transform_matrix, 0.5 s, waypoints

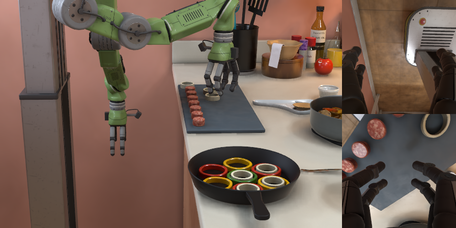R 434 -45 994, 0 -1 -100, 66 75 -1, 46, tips 19 -31 147, 18 31 146, -18 31 147, -18 -31 147. L 86 284 679, 0 0 -100, 0 -100 0, 126, tips 18 74 147, 18 -74 147, -18 -74 147, -18 74 147. Base. Camera 211 -1710 1455, 4 95 -31, 100 -4 0
right matrix: -0.750 0.661 -0.001 0.434 0.661 0.750 -0.010 -0.045 -0.006 -0.008 -1.000 0.994; gripper: 0.046; thumb: 0.019 -0.031 0.147; index: 0.018 0.031 0.146; middle: -0.018 0.031 0.147; ring: -0.018 -0.031 0.147
left matrix: 1.000 -0.001 -0.002 0.086 -0.001 -1.000 0.000 0.284 -0.002 0.000 -1.000 0.679; gripper: 0.126; thumb: 0.018 0.074 0.147; index: 0.018 -0.074 0.147; middle: -0.018 -0.074 0.147; ring: -0.018 0.074 0.147
base: 0.000 0.000 0.000

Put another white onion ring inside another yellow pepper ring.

right matrix: -0.534 0.846 -0.004 0.419 0.846 0.534 -0.002 0.058 0.001 -0.004 -1.000 0.981; gripper: 0.047
left matrix: 1.000 -0.001 -0.002 0.086 -0.001 -1.000 0.001 0.284 -0.002 -0.001 -1.000 0.679
